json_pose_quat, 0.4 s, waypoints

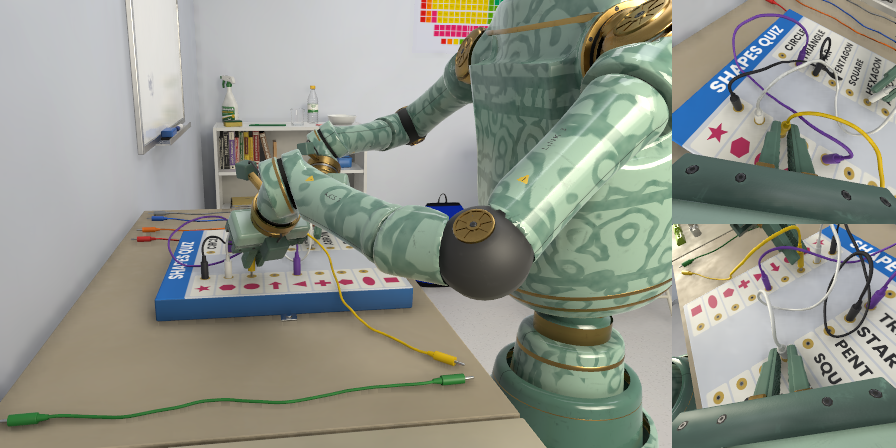R 432 -188 67, 23 67 -71, 94 -34 -1, 11. L 542 -36 69, 24 -66 -71, -94 -34 0, 10. Base. Camera 539 831 359, -14 -95 -26, -99 15 1
{"right": {"position": [0.432, -0.188, 0.067], "rotation": [0.224, -0.759, -0.528, -0.309], "gripper": 0.011}, "left": {"position": [0.542, -0.036, 0.069], "rotation": [0.219, 0.756, -0.533, 0.311], "gripper": 0.010}, "base": [0.000, 0.000, 0.000]}

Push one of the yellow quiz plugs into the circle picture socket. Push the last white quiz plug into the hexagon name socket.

{"right": {"position": [0.433, -0.188, 0.062], "rotation": [0.224, -0.759, -0.529, -0.308], "gripper": 0.000}, "left": {"position": [0.542, -0.035, 0.064], "rotation": [0.218, 0.757, -0.533, 0.309], "gripper": 0.000}}
